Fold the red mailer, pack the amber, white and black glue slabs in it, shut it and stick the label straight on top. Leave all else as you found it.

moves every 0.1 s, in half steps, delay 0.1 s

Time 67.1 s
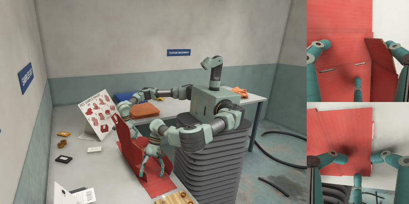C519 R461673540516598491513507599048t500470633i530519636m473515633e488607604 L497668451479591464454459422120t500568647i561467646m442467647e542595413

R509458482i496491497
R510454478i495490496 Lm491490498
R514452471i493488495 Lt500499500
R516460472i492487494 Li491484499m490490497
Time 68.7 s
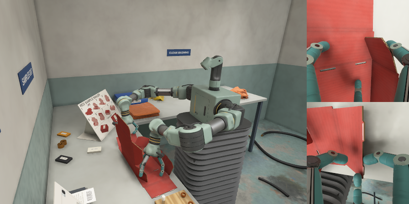C519 R461665541518597486507513599041t500470633i524507630m473515633e488604607 L497668452480591465454460421125t500568647i560464646m436464646e542595413

R526526543481478498500i502500503 Lt500490501i485509503m516507503
R531522537482478500500i501507501 Lt500494501i486506503m514505503
R534522527482476500500i501509500 Lt500499500i490502502m511503502
R532522513480474499500i501508499 Lt500501500i494500501m507500501
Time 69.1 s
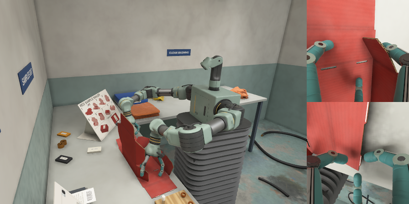C519 R465670548521595478495523597043t500470633i525509634m473515633e492608617 L497669452479591465454459421111t500560648i556471647m440469647e542596413

R529518500479470501500 Li496498501m505499501
R529510485477470502500 Lm504499500
R531502473476468504500 Lt500499499m503498500
R534500465475466506500 Lt500500499i498497500
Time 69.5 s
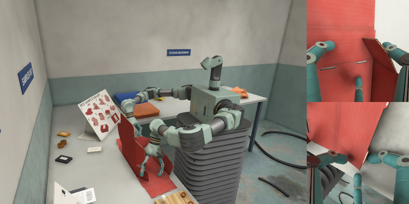C519 R470673548525592471478535591045t500470633i526515633m473515633e496611622 L497669452479591465455459421109t500562647i555472646m442470647e542596413

R538498463474464508500t500499500i501501500m500501500 Lm502498501
R540498462473464509500 Li499497501
R540494462475466510500t500497502i503502502m498502502
R535492468479466517500
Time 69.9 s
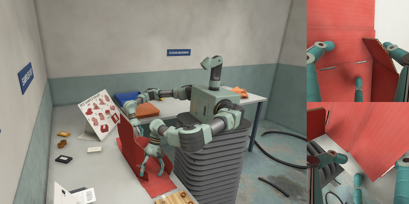C519 R476673542527589462459546579047t500469633i527516633m473516633e497614623 L497669452479591465454459421110t500563646i555472646m442470646e542596413

R532488475485468522500t500496504i504502505m496502504 Li499497501m501497500
R527484480491466529500t500497503i503500504
R518476486494466535500t500497503i504501506m496502504
R511468492494466535500t500498502i503500505
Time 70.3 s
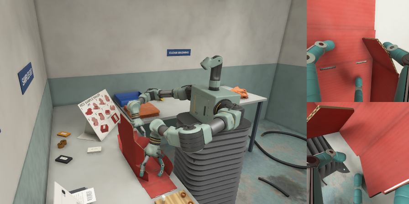C519 R481671538523589459439545565056t500465637i533519638m469518637e498615625 L497669452479591465454459421110t500563646i556472646m443470646e542596413

R510464494494466535500t500497503i503501506m497502504 Lt500500501
R510462494493464532500t500496504
R508462493492464531500t500496504i503501504m497501504
R507464490490462531500t500498503i502500503 Lt500499500
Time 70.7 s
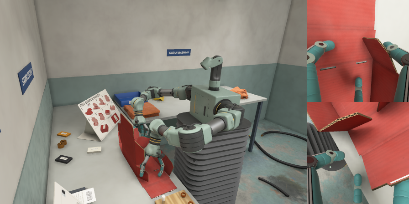C519 R482665537513591460420533549064t500461641i536521644m466520641e498611626 L497669452479591465454459421111t500564647i556472646m443470646e542596413

R507466490487462527500t500496505i504501504m497502505
R508468488488462525500t500496504i503500504
R510470487486464524500t500495503i504501502m497502503
R515474483487472527500
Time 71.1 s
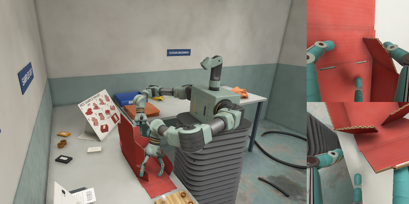C519 R483660536507589456407522528073t500456646i540524649m462522646e499609628 L497669452479591465454459421111t500564647i556472646m443470646e542596413

R521480479487482532500t500497501i504500500m497501501
R528488474489494537500t500498500i504499499m498501500
R533494469489504541500t500498500m498501500
R536498462489514541500
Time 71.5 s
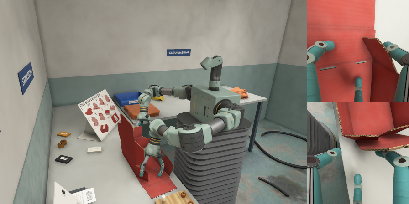C519 R485657533495587450402505518079t500453647i542526648m460523647e500608630 L497669452479591465454459421111t500564647i556472646m443470646e542596413

R528496456490516540500i500497499
R507494452495508529500t500501500i499497499
R482494454499498520500i498497499m501500500
R466494455503492512500t500504500i498497499m505497500
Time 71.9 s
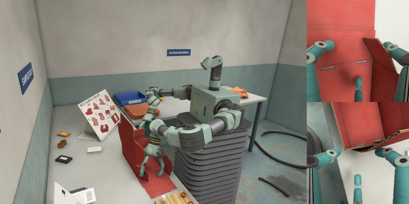C519 R488656526474581447404486525079t500453647i540524647m459524647e499612627 L497669452479591465455459421111t500564647i555472646m443470646e542596413

R463494458505488513500t500509499i493495499m511494499
R478492458507480519500t500515498i485490497m519489496
R494492462507472523500t500520495i479487494m523487492
R507496466508470520500t500514497i486490496m516491495
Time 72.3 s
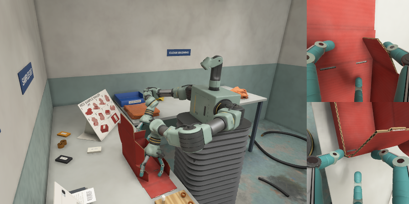C519 R483655519471580447404477517055t500462646i530520645m472516645e495611620 L497669452479591465455459421111t500564647i556472646m443470646e542596413

R515500469510470516500t500508496i495492498m505497496
R515502469510470511500t500502497i504494497m498501494
R517506468514472507500t500500496i505495493m496502490
R517512468524472500500t500499497i509495495m494503494
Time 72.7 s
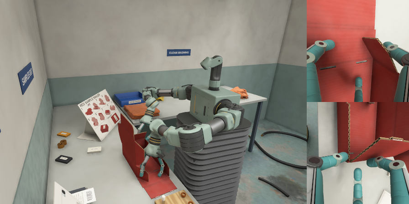C519 R484655516473580447405468500036t500469642i514521639m482511637e492609616 L497669452478591465455459421110t500564647i557474646m444471646e542596413

R517514475531476495500t500497497i514498500m490506500
R515512483525484494500t500495497i517499505m489507505
Ri518500507
Ri516501506
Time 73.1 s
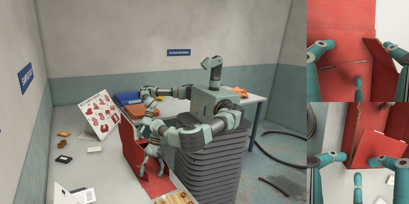C519 R486657512479587455406470484049t500465638i522520634m472516636e488604608 L497669452478591465455459421110t500564647i556474646m444470646e542596413

Ri512500504m498501501
Ri510498502
Ri507497501
R498506495511498492500 L503520495
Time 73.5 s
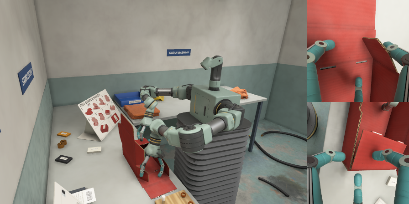C519 R487657512480587456406470484060t500464637i536520638m469518637e488604607 L497669452478591465454459421110t500564647i556474646m444470646e542596413

R493510486520496481500t500501499i499497499m501499499 L503522495
R491514482532492480500t500503498i493497499m503498499 L503524495
R493516483539490488500t500506498i488497498m506496498
R496518489541488497500t500509497i484495497m511494496
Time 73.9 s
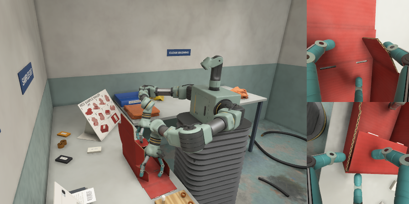C519 R486659511489593466404481478056t500465636i535516637m470517637e486602602 L497669452478591465455459421110t500564647i557474646m444471646e542596413

R498520495543488503500t500513495i480491493m516491493
R497522501539484503500t500508497i488493496m510494496
R496526505535480501500t500506498i494496498m508495497
R495528506526478497500i499499501m508495497
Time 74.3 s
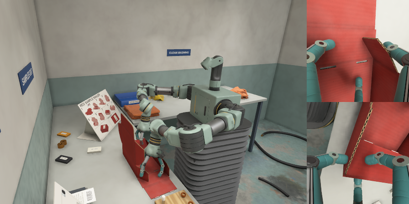C519 R486662511490599487407487467037t500471634i521511633m476513634e484595588 L497669452478591465455459421110t500564647i557474646m444471646e542596413

R497530507520478492500t500509497i494496494m513493491
R498526510511478492500t500516493i489494493m515492490
R499526511507476494500t500514494i491495494m512494493
R498520508503470499500t500510496i497498499m507497497
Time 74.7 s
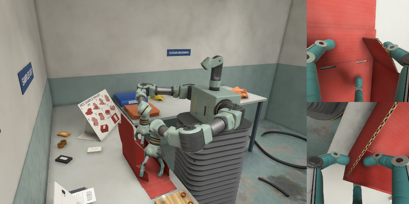C519 R486666513495600497411495454026t500476632i517508630m481509631e483593582 L497669452478591465455459421110t500564647i557474645m444471646e542596413

R497516507502464501500t500504499i503501502m504499499
R495512506501458503500t500501500i505503503m501501500
R495510506500454504500t500500501i503502502m500502501
R494510508500452504500t500499501i499500500m501501500
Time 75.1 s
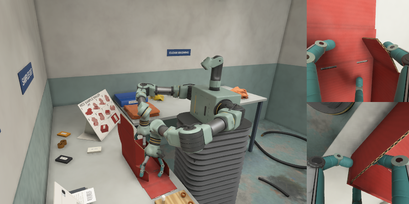C519 R486668514495600498422495437025t500481629i520509631m481507630e483593583 L497669452479591465455459421110t500564647i556474645m443472646e541596413

R491510509500452504500i497498498m502500499
R483512507496458513500t500497502m503501499
R474514503491466524500t500496504i500502500m501505501
R471516501484476534500t500498504i497500500m506503500e501514529
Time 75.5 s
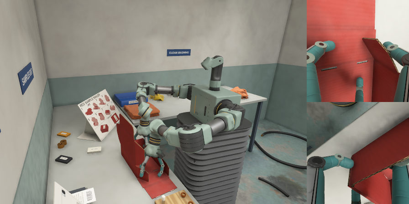C519 R485668514491600495441491420027t500482628i519510631m477507631e483591583 L497669452479591465455459421110t500564647i554473645m441473646e541596414

R469518501481486540500t500501502i494497497m510501497e501522529
R479514497483494536500t500509496i486492492m515494492
R487508494485498531500t500516490i481489486m519490486
R492506494490498522500t500518489i481489486m516491488
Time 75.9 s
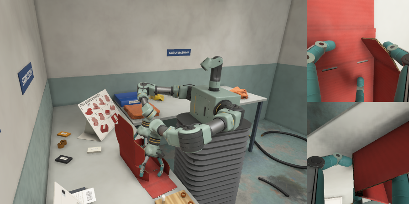C519 R480671514472595485451473417020t500480631i517509630m486506628e484593587 L497669452479591464455459421109t500564647i555474645m442474646e541597414

R500508496491498514500t500516491i480490486m515494490
Rt500513493i482493489m511497494
R506506496497498507500t500511494i483494490m509499496
Rt500508496i484495492m506501498
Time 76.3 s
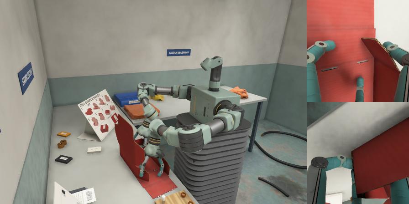C519 R479671514466593482452467419009t500487629i516505628m492500625e484594589 L497669452479591464455459421109t500564647i555474645m442474646e541597414

R507506494497496505500t500506497i487496494m504502500
Rt500504498i490497496m501504501
Rt500502499i492498497m499505502
Ri493498498m498504503
R507502494t500500501i495499500m497505504
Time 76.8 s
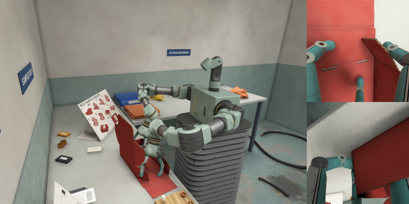C519 R479671514466592482452467419009t500487629i515507629m492501625e484594588 L497669452479591464455459421109t500564647i555474645m442474646e541597413

R504498495t500496503i501501502m494506505
R503496495498494504500t500494504i503502503m492507505
R499496493t500494503i504502502m493506504
R491498491498492504500t500495502i504502502
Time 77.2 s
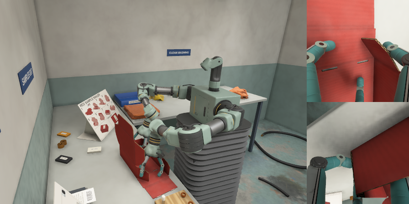C519 R479671514465592482453466419016t500483631i515509631m487507631e484594588 L497669452479591464455459421110t500564647i555474645m442474646e541597413

R486498491499492502500t500499501i502501501m500500501
R485500490499492502500t500501500
R487502494i499499500
R494506495500496500500t500505498i494497497m505497497
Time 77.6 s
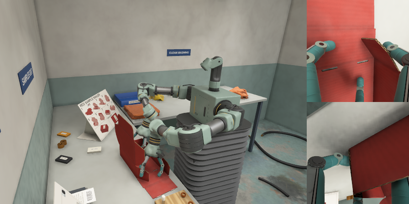C519 R477671512465592480457465417024t500480633i518510633m483510633e484594589 L497669452479591464455459421110t500564647i555474645m442474646e541597414

R499508497500498500500t500505500i495497500m504497500 L504516491497502501500t500499500i500496502m501494501
Rm504498500 L502496487497500501500t500501500i501496502
Rt500504501i501500501m503498501 L500474482497498501500t500499500i501496501m503495501
Rt500500499i498499498m502500499 L501460483i501496501m503498501
